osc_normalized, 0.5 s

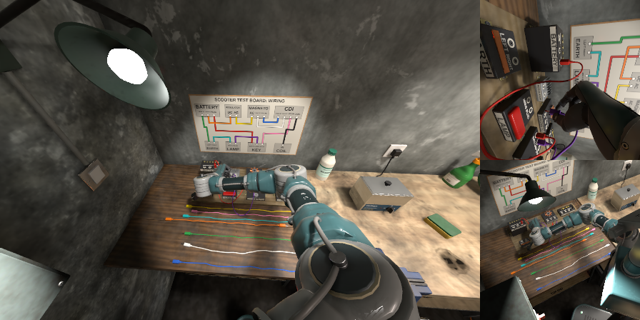R 575 -370 109, -20 -72 -67, 92 -37 12, 0, tips 15 36 124, 16 56 125, 7 45 63, -10 43 56, -22 41 51. Base. Camera 119 -58 718, 58 -47 -66, -63 -77 0

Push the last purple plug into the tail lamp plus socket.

[-0.002, -0.008, -0.043, -0.001, 0.021, 0.000, 1.00, 0.000, 0.000, 0.000, 0.000, 0.000, 0.000, 0.000, 0.000, 0.000, 0.000, 0.000, 0.000, 0.000, 0.000, 0.000, 0.000, 0.000, 0.000]
